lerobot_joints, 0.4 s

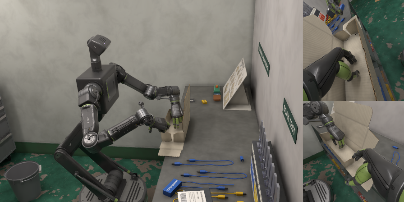R joints 28 56 -17 109 91 -72 11, 435 -220 118, -23 45 -86, 88 48 1, 77, tips 15 1 124, 24 93 126, 6 92 125, -10 41 66, -22 39 59. L joints 49 15 -46 87 58 -81 -29, 505 7 28, 4 9 -100, -25 97 8, 30, tips 15 -24 124, 23 -69 125, 6 -69 125, -10 -40 67, -22 -39 59. Torso joints 370. Base. Camera 780 -1769 992, -21 89 -40, 98 20 -7
{"right_j1.pos": 27.7, "right_j2.pos": 55.9, "right_j3.pos": -17.0, "right_j4.pos": 109.4, "right_j5.pos": 90.6, "right_j6.pos": -72.4, "right_j7.pos": 10.5, "right_grip.pos": 80, "right_thumb_x.pos": 15.3, "right_thumb_y.pos": 0.7, "right_thumb_z.pos": 123.9, "right_index_x.pos": 23.8, "right_index_y.pos": 92.8, "right_index_z.pos": 125.8, "right_middle_x.pos": 6.0, "right_middle_y.pos": 92.4, "right_middle_z.pos": 125.1, "right_ring_x.pos": -9.6, "right_ring_y.pos": 40.5, "right_ring_z.pos": 65.5, "right_little_x.pos": -21.6, "right_little_y.pos": 39.4, "right_little_z.pos": 59.0, "left_j1.pos": 49.4, "left_j2.pos": 15.3, "left_j3.pos": -46.0, "left_j4.pos": 86.8, "left_j5.pos": 58.5, "left_j6.pos": -81.2, "left_j7.pos": -28.6, "left_grip.pos": 31, "left_thumb_x.pos": 15.3, "left_thumb_y.pos": -24.3, "left_thumb_z.pos": 124.3, "left_index_x.pos": 23.3, "left_index_y.pos": -68.9, "left_index_z.pos": 125.3, "left_middle_x.pos": 6.3, "left_middle_y.pos": -69.2, "left_middle_z.pos": 124.8, "left_ring_x.pos": -10.2, "left_ring_y.pos": -40.0, "left_ring_z.pos": 66.6, "left_little_x.pos": -21.8, "left_little_y.pos": -38.9, "left_little_z.pos": 59.1, "t1.pos": 369.7, "forward.pos": 0.0, "left.pos": 0.0, "turn_left.pos": 0.0}

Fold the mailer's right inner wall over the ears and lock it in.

{"right_j1.pos": 25.8, "right_j2.pos": 57.4, "right_j3.pos": -15.7, "right_j4.pos": 111.0, "right_j5.pos": 89.8, "right_j6.pos": -70.9, "right_j7.pos": 4.9, "right_grip.pos": 80, "right_thumb_x.pos": 15.2, "right_thumb_y.pos": 0.7, "right_thumb_z.pos": 123.9, "right_index_x.pos": 23.8, "right_index_y.pos": 92.9, "right_index_z.pos": 125.8, "right_middle_x.pos": 6.7, "right_middle_y.pos": 92.2, "right_middle_z.pos": 125.1, "right_ring_x.pos": -9.7, "right_ring_y.pos": 40.6, "right_ring_z.pos": 65.0, "right_little_x.pos": -21.4, "right_little_y.pos": 39.4, "right_little_z.pos": 58.8, "left_j1.pos": 47.2, "left_j2.pos": 15.1, "left_j3.pos": -46.8, "left_j4.pos": 84.6, "left_j5.pos": 57.3, "left_j6.pos": -77.8, "left_j7.pos": -31.0, "left_grip.pos": 31, "left_thumb_x.pos": 15.4, "left_thumb_y.pos": -24.1, "left_thumb_z.pos": 124.3, "left_index_x.pos": 23.9, "left_index_y.pos": -70.4, "left_index_z.pos": 125.5, "left_middle_x.pos": 6.2, "left_middle_y.pos": -69.3, "left_middle_z.pos": 124.9, "left_ring_x.pos": -10.4, "left_ring_y.pos": -40.0, "left_ring_z.pos": 66.6, "left_little_x.pos": -21.6, "left_little_y.pos": -38.9, "left_little_z.pos": 59.1, "t1.pos": 369.4, "forward.pos": 0.0, "left.pos": -0.1, "turn_left.pos": 0.0}
